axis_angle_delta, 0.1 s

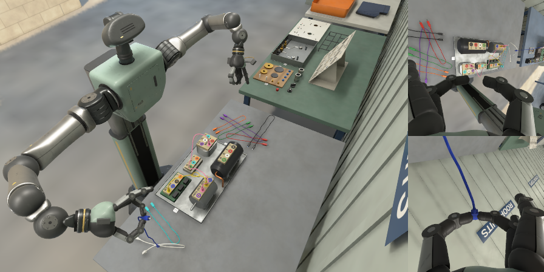R 573 -481 545, 64 67 -38, -48 73 49, 6, tips 0 -15 128, 23 78 145, 0 10 131, -23 77 145. L 424 328 414, 23 -52 -83, -7 -85 51, 22, tips 0 21 129, 23 -103 129, 0 -19 130, -23 -100 132. Base. Camera 905 -640 1247, -38 54 -75, 84 55 -4

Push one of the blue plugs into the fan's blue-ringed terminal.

right position: 2.5 -3.1 0.0; rotation: -0.54 0.04 -0.84 0.3; gripper: 0.0; thumb: 0.0 0.7 -0.4; index: 0.0 0.0 0.1; middle: 0.0 -1.0 -0.6; ring: 0.0 0.0 0.0
left position: 0.0 0.0 0.0; rotation: -0.53 0.80 -0.27 0.1; gripper: 2.2; thumb: 0.0 0.0 0.0; index: 0.0 0.1 0.0; middle: 0.0 0.0 0.0; ring: 0.0 -0.4 -0.4
base: 0.0 0.0 0.0
